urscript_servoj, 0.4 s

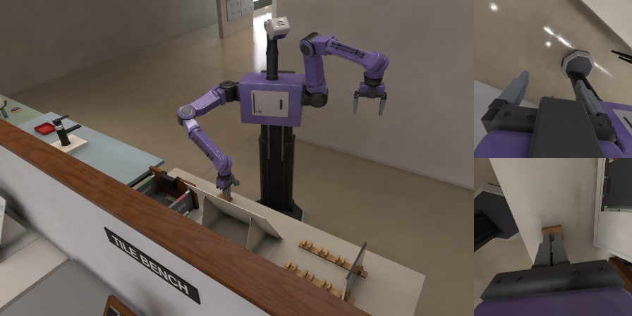R joints 82 39 68 96 60 75 -30, 481 -165 31, 0 0 -100, 93 -36 0, 8. L joints 170 -14 -52 101 47 -100 -22, 346 466 498, 0 0 -100, 0 -100 0, 94. Torso joints 802. Base. Camera 1714 300 1157, -79 -25 -56, -26 96 -6
servoj([1.4327, 0.6878, 1.1808, 1.6744, 1.0388, 1.3064, -0.5265]) # right
rq_move(234) # right
servoj([2.9645, -0.2360, -0.9084, 1.7659, 0.8275, -1.7530, -0.3910]) # left
rq_move(0) # left
set_torso([0.802])
set_base([0.000, 0.000, 0.0000])

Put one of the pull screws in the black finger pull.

servoj([1.4991, 0.7270, 1.1796, 1.7242, 1.0652, 1.3516, -0.5941]) # right
rq_move(255) # right
servoj([2.9657, -0.2367, -0.9089, 1.7672, 0.8271, -1.7529, -0.3917]) # left
set_base([0.000, 0.000, 0.0001])
